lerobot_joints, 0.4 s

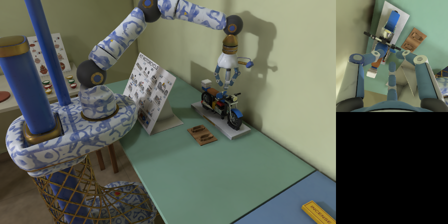R joints -8 49 -54 75 43 75 140, 580 -192 232, 4 4 -100, -99 12 -3, 28, tips 0 -28 146, 16 9 146, -16 10 146. Torso joints 572. Base. Camera -70 -856 674, 40 74 -54, 87 -49 -3
{"j1.pos": -8.3, "j2.pos": 48.8, "j3.pos": -54.0, "j4.pos": 74.8, "j5.pos": 42.5, "j6.pos": 75.4, "j7.pos": 140.5, "grip.pos": 20, "thumb_x.pos": 0.0, "thumb_y.pos": -28.3, "thumb_z.pos": 146.5, "index_x.pos": 16.4, "index_y.pos": 9.5, "index_z.pos": 146.2, "middle_x.pos": -15.9, "middle_y.pos": 9.8, "middle_z.pos": 146.1, "t1.pos": 572.5, "forward.pos": 0.0, "left.pos": 0.0, "turn_left.pos": 0.0}

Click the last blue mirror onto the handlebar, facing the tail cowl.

{"j1.pos": -17.7, "j2.pos": 37.8, "j3.pos": -51.8, "j4.pos": 88.5, "j5.pos": 34.3, "j6.pos": 68.8, "j7.pos": 116.3, "grip.pos": 20, "thumb_x.pos": 0.0, "thumb_y.pos": -28.1, "thumb_z.pos": 146.4, "index_x.pos": 16.4, "index_y.pos": 9.3, "index_z.pos": 146.2, "middle_x.pos": -16.0, "middle_y.pos": 9.8, "middle_z.pos": 146.1, "t1.pos": 572.6, "forward.pos": 0.0, "left.pos": 0.1, "turn_left.pos": 0.0}
